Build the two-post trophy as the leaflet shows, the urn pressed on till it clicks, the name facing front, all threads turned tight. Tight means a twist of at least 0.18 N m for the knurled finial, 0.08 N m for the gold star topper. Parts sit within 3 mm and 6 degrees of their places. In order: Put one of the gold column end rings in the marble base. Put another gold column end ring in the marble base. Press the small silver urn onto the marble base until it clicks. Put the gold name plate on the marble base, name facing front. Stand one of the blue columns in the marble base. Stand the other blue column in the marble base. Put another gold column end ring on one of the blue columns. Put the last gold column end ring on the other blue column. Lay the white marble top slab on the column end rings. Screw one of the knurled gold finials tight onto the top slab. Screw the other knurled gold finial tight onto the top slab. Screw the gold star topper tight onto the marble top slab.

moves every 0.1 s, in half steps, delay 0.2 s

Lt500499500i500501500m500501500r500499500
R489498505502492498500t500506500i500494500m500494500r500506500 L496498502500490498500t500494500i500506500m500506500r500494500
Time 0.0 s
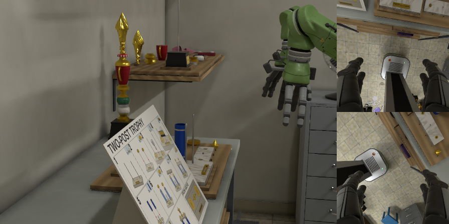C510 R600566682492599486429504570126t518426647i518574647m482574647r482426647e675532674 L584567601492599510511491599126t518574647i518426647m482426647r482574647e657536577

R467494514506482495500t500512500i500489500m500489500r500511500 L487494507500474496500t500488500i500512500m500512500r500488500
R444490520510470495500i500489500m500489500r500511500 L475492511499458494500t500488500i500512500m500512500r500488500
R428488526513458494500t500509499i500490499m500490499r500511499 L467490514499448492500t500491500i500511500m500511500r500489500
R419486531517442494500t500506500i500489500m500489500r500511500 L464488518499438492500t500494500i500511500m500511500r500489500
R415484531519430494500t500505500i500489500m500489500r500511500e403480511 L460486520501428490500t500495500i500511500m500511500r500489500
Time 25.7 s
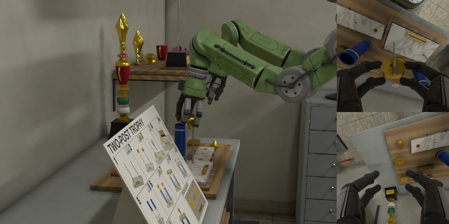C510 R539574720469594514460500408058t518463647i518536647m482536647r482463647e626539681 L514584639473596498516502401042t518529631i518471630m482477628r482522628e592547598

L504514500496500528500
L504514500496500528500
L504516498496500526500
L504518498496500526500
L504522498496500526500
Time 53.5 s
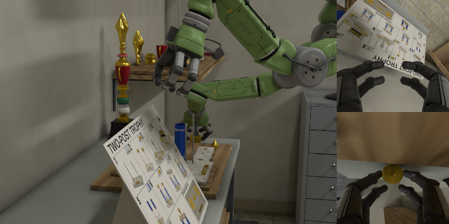C510 R527614734502572570400500502042t518471647i518529646m482520645r482480645e600547681 L500541535461591487532500405033t519525631i518475631m482476630r482524630e581529565

R500496486e496500496
R500494488e496498496
R500492488
R500492490
R500494490
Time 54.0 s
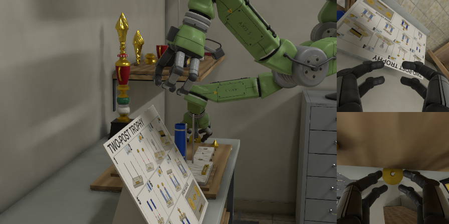C510 R527613731502572570400500502042t518471647i518529646m482520645r482480645e600547680 L500541535461591487532500405033t519525631i518475631m482476630r482524630e582529565

R500496488
R498496486
R498496486
R500498486
R500500486
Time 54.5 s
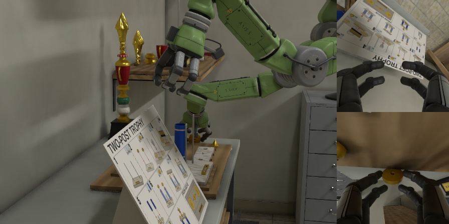C510 R526612727501572570400500502042t518471647i518529646m482520645r482480645e599546679 L500541535461591487532500405033t519525631i518475631m482476630r482524630e582529565

R498500486
R498500484
R498500484
R500500484
R500502482
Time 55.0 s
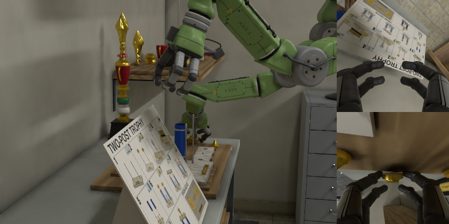C510 R525612723501572570400500502042t518471647i518529646m482520645r482480645e598546677 L500541534461591487532500405033t519525631i518475631m482476630r482524630e582529565

hold
hold
hold
L502498502
hold
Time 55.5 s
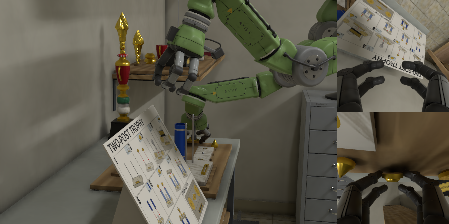C510 R524612720501572570400500502042t518471647i518529646m482520645r482480645e598546676 L500541534461591487532500405033t519525631i518475631m482476630r482524630e582529565

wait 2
Rt500503499i500496499
Rt500501500i500499500
Rt500499500i500501500m500501500r500499500
Rt500498500i500502500m500502500r500498500
Rt500498500i500502500m500503500r500497500
